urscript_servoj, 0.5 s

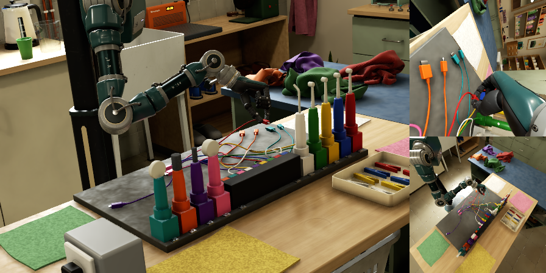R joints 5 28 -20 120 4 -69 -18, 509 -185 97, 35 -46 -81, 79 61 -1, 1, tips 14 36 124, 16 58 125, 6 45 63, -10 43 56, -22 42 51. Torso joints 783. Base. Camera 688 -1990 710, -18 92 -34, 98 16 -8
servoj([0.0786, 0.4931, -0.3468, 2.1030, 0.0777, -1.2125, -0.3144])
rq_move(253)
set_thumb([0.014, 0.036, 0.124])
set_index([0.016, 0.058, 0.125])
set_middle([0.006, 0.045, 0.063])
set_ring([-0.010, 0.043, 0.056])
set_little([-0.022, 0.042, 0.051])
set_torso([0.783])
set_base([0.000, 0.000, 0.0000])

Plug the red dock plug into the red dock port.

servoj([0.4180, 0.4488, -0.4451, 1.6555, 0.3198, -1.0065, -0.5398])
rq_move(255)
set_thumb([0.018, 0.056, 0.116])
set_index([0.020, 0.037, 0.116])
set_ring([-0.011, 0.042, 0.056])
set_little([-0.021, 0.041, 0.051])
set_base([0.000, 0.000, 0.0002])
